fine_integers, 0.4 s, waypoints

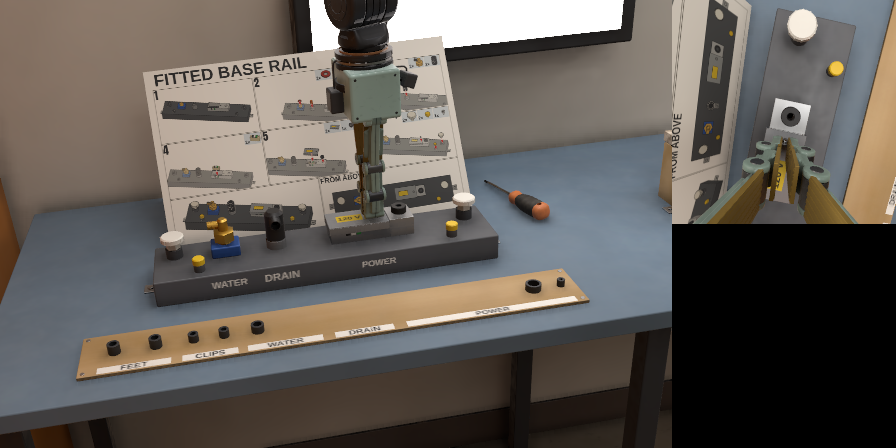R 374 -814 100, 0 0 -100, -7 100 0, 7. Base. Camera 604 395 677, -12 -89 -45, -98 17 -6
37366,-81355,10049,1140,-31351,-72,715,0,0,0

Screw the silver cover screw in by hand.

37155,-81831,10048,-8812,-30148,45,0,-13,-3,0
